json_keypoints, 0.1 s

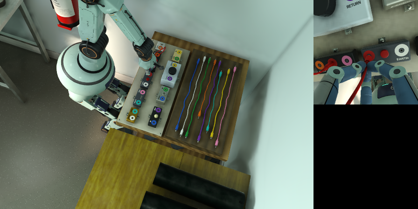R 252 39 869, 10 16 -98, -70 -69 -19, 0, tips 0 -8 147, 8 6 146, -3 3 145. Base. Camera 456 -778 2196, -7 43 -90, 95 31 8
{"arm": {"points": [240.0, 19.4, 986.2, 259.5, 45.9, 870.4, 245.5, 32.1, 866.6], "thumb": [0.0, -7.6, 146.8], "index": [8.0, 6.5, 145.9], "middle": [-3.3, 3.0, 145.0]}, "base": [0.0, 0.0, 0.000]}

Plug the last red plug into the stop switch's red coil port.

{"arm": {"points": [241.0, 19.0, 982.9, 260.4, 45.5, 867.1, 246.4, 31.8, 863.3], "thumb": [0.0, -0.8, 143.7], "index": [2.6, 1.8, 142.6], "middle": [1.0, -0.4, 142.3]}, "base": [-0.2, 0.0, 0.000]}
